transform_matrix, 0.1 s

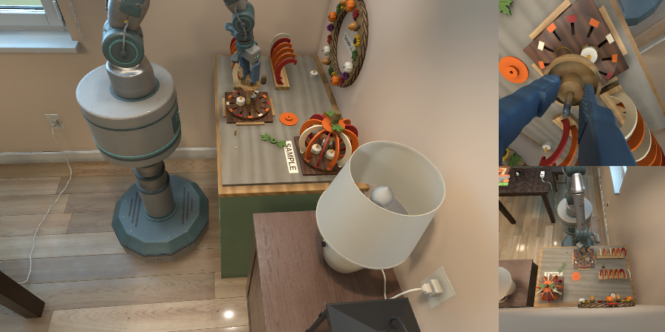R 448 91 993, 12 12 -99, -62 79 2, 30. Base. Camera 321 -988 1755, 10 63 -77, 99 -8 6
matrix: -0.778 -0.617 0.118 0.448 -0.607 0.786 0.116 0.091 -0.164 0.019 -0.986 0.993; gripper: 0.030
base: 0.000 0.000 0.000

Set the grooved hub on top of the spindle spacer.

matrix: -0.778 -0.617 0.116 0.448 -0.606 0.787 0.117 0.090 -0.163 0.021 -0.986 0.993; gripper: 0.041
